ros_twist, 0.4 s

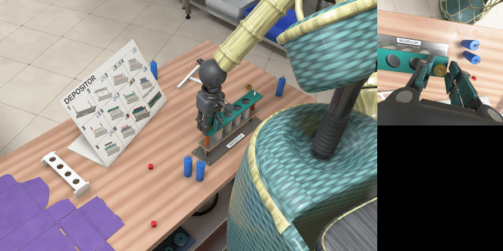R 517 -21 166, 1 0 -100, -17 99 0, 36. Base. Camera -257 457 1106, 62 -32 -72, -45 -90 2

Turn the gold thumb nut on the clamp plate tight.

twist: {linear: {x: 0.001, y: 0.002, z: 0.000}, angular: {x: -0.02, y: 0.00, z: 2.05}}
gripper: {position: 0.036}
cmd_vel: {linear: {x: 0.000, y: 0.000}, angular: {z: 0.000}}
